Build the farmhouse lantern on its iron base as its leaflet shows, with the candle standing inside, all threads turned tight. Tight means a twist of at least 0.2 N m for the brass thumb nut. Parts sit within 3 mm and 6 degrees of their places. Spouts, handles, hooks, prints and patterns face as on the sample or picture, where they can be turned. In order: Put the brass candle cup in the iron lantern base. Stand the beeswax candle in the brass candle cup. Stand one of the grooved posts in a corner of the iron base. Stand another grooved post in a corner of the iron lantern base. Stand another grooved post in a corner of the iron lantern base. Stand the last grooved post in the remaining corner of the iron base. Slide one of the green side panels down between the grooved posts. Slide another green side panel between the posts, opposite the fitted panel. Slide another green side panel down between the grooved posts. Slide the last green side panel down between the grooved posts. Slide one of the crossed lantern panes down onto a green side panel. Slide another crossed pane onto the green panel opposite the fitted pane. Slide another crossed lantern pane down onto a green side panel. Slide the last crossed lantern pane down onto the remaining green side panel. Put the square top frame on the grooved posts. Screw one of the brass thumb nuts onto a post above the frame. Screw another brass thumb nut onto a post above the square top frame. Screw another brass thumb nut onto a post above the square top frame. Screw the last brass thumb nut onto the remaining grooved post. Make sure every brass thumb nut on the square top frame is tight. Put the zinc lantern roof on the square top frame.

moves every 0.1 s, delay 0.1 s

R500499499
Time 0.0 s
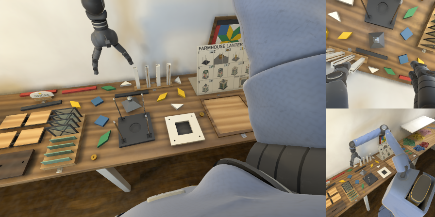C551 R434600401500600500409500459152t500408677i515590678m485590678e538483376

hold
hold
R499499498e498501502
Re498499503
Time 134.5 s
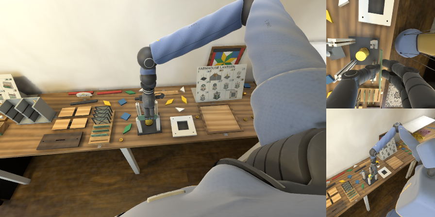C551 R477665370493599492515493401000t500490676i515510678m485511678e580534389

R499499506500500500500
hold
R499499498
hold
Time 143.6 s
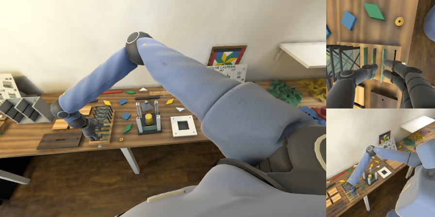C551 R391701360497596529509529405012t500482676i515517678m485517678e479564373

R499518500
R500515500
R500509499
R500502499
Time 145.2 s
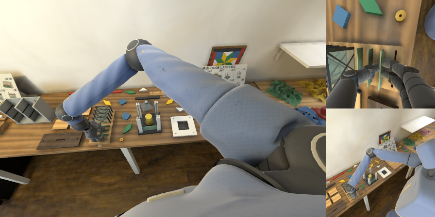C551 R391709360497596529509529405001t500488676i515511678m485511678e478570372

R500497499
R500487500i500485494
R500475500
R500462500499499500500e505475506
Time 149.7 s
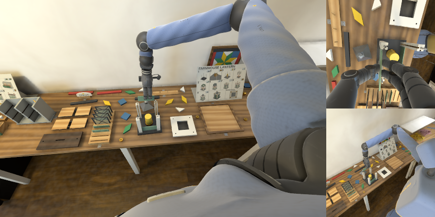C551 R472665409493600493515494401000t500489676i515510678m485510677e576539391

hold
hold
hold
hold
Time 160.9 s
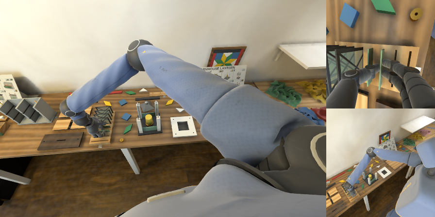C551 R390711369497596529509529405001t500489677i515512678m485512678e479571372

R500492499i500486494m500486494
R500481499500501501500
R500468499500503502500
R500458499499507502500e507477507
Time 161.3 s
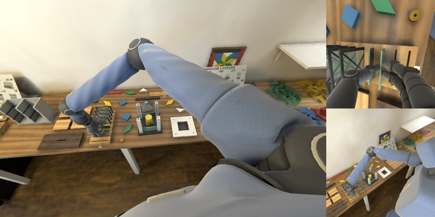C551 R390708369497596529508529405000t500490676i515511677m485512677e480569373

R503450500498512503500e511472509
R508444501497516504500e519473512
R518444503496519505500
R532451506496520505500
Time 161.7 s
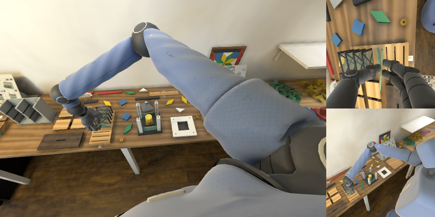C551 R391687369496596527491526404000t500491675i515511677m485512677e487557378

R544460508496520505500
R551465510496519505500e549462517
R554470510496519504500e553461515
R555472509496519503500e557480514
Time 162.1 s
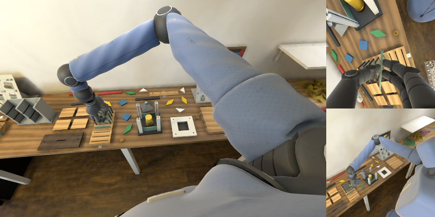C551 R409669373495597522461519410000t500491675i515511677m485512677e507544386

R556477510495519503500e559478511
R558481512495519503500e559473507
R559487511496519503500e564486506
R560493510496519503500e569500505
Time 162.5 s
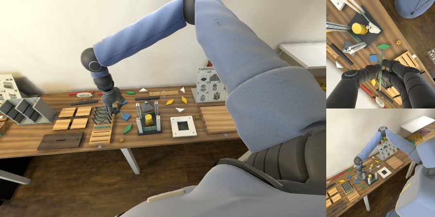C551 R433658378495598518436510424000t500491675i515511677m485512677e532532391

R561497511495518503500e571506502
R561499511496518502500e568506498
R560500511496519502500e566506494
R559500510496518502500
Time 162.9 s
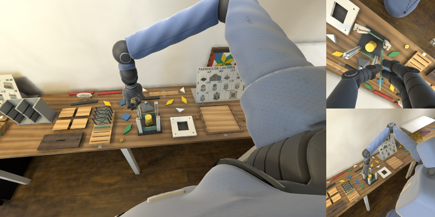C551 R459656384494599514417502444000t500491675i515511677m485512677e562532392

R558500510496518502500
R557502510496518501500e563509485
R553503509496516501500e557507483
R546506508497514501500e549509483
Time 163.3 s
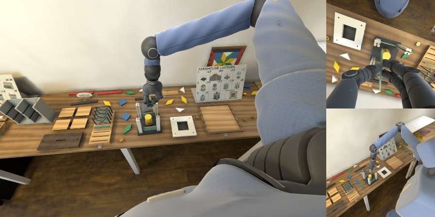C551 R485657389493599509405496469000t500491675i515511677m485512677e591535386

R532512506498510500500t500515493m500485494e534512488
R514517502e513513496
R502515500500501499500e501510501
Re500505501
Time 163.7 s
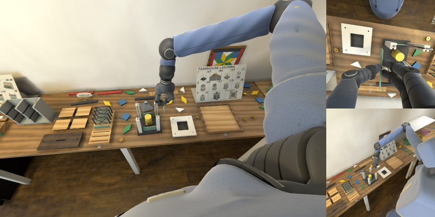C551 R499661392493600507401494484000t500491675i515511677m485511678e605539382

R499500498500500500500
hold
hold
hold
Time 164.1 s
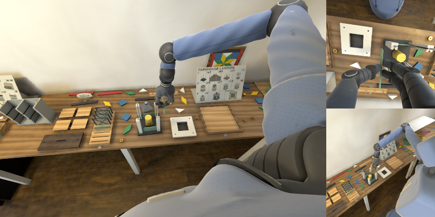C551 R500666392494600506401495484000t500491675i515511677m485511678e606542382

hold
R487500497501500499500
R476500495
R471500495501500498500
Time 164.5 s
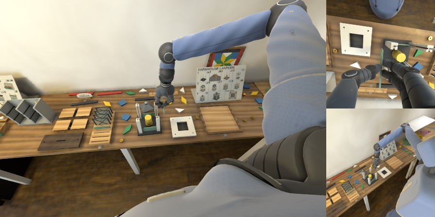C551 R499666392494600507401495484000t500491675i515511677m485511678e603542383

R475500496
R486500496
R497499497
hold
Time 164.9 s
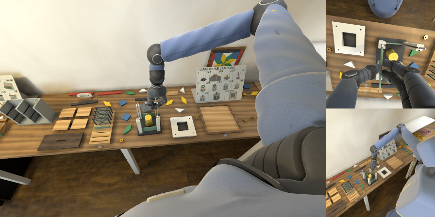C551 R489667390496600507401497484000t500491675i515511677m485511678e593542387

hold
hold
hold
R498500499500501499500
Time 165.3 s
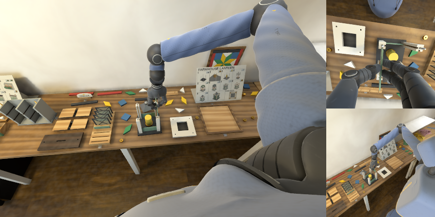C551 R488667390495600508401497484000t500491675i515511677m485511678e592542387

R499501499
R500502499
R500503499e500501500
R500503498500501500500i500485494m500484493
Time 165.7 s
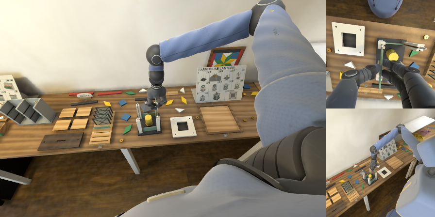C551 R488668390496600507401497485000t500491675i515511677m485511678e591543387

R499503497
R499503498499500500500
R499502499498500499500
R499502501497500499500
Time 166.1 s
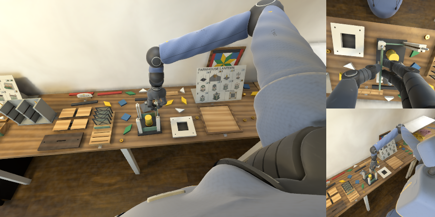C551 R488670390496600507401497486000t500490676i515511678m485511678e591543388

R499503501496500500500
R499503500496500500500
R500503500497500500500
R500502500
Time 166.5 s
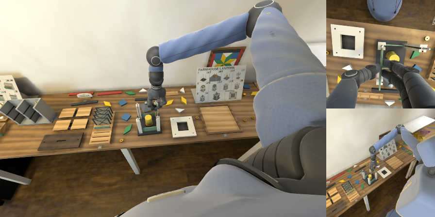C551 R488672391497600501401497486000t500490676i515511678m485511678e590545388

hold
hold
R499499498
R499499498500500499500
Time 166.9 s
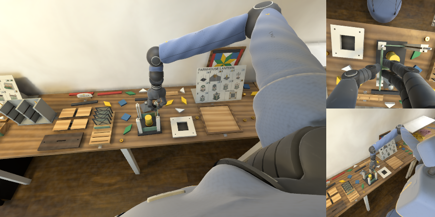C551 R488673391497600500401497486000t500490676i515511678m485511678e590545388

hold
hold
R500508499t500511495i500488495m500487494
R500519499500500501500t500508497i500490496m500489495
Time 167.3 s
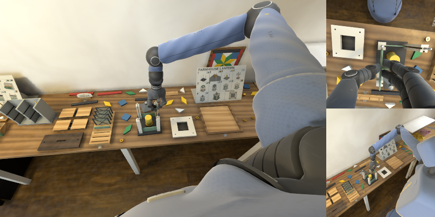C551 R488673391498600500401498486000t500490676i515511678m485511678e589545388

R500528499499500506500t500507498i500492497m500491496e516521496
R502532498499500512500t500506498i500493497m500492496e533526489
R503533498498500515500t500505498m500493497e544531484
R503533498498500516500i500494497e543532482
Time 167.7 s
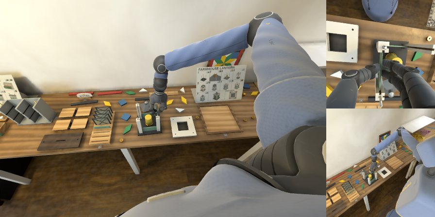C551 R489686391487599498402487486000t500489676i515511678m485511678e595553386

R503534499498500517500t500504498m500494497e540530481
R502534499498500516500
R501529499499500511500t500504499i500495498
R501525499500500506500
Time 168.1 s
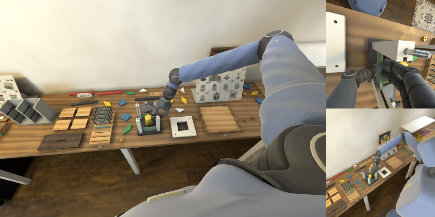C551 R488699391468595494406467487000t500489676i515512678m485512678e610565380

R500517499
R500509498
R499503498
hold
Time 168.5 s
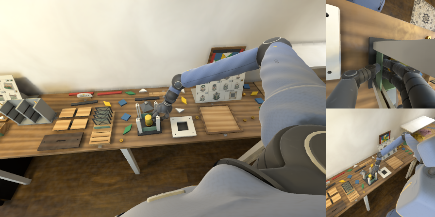C551 R489708391463593494408463487000t500489676i515512678m485512678e612571378

hold
Rt500503499i500496498m500495498
Rt500501500i500499500m500498500
Rt500499500i500501500m500501500
R500499498t500498500i500502500m500502500
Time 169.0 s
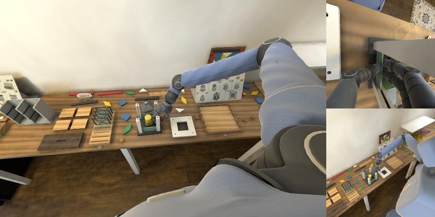C551 R488708391463593494408462487001t500489676i515513678m485512678e612572378

Rt500496500i500503500m500503500
Rt500496500i500504500m500504500
Rt500495500i500503500
Ri500501500m500501500
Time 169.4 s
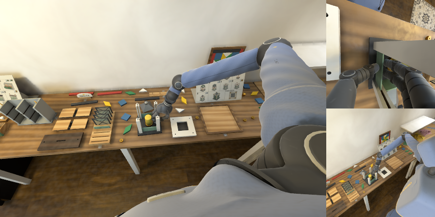C551 R489708391463593494408462487008t500485677i515516678m485516678e612572378

R499497499
R499487499
R500475499e506486499
R499460499501500497500e502477502
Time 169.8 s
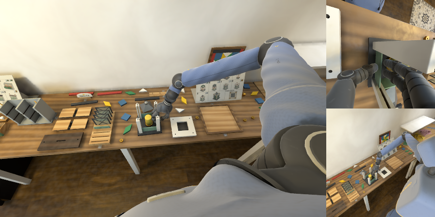C551 R489705391463593494408462487013t500482677i515517678m485517678e613571377

R497449499501500494500e497471505
R497442499501500491500e489468508
R497440499501499490500
R493440498503496491500
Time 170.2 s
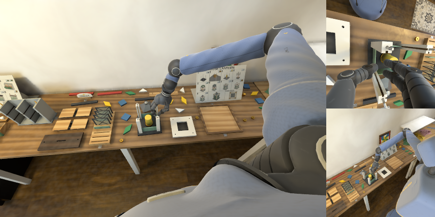C551 R488683391471596496405471486013t500482677i515517678m485517678e612559379

R487446497505492491500e474463512
R469464495509486493500e455469518
R449483492511481495500e439483522
R439495490511479495500e430492521
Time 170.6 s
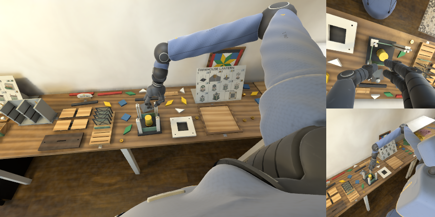C551 R479666390481598503407483469013t500482677i515517678m485517678e600546384

R438499490511479495500e428493517
R440498490511479496500e428492512
R440496489511480496500
R441499488511480495500
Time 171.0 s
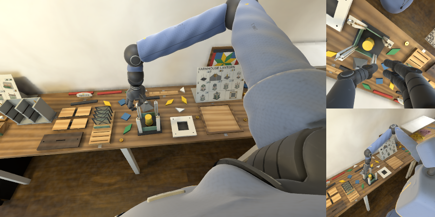C551 R453663386485598513421496439013t500482677i515517678m485517678e569539392

R441503489511480494500e422496500
R441507490511480493500e420496495
R442513490511479492500e424502491
R444519490510480492500e427510487
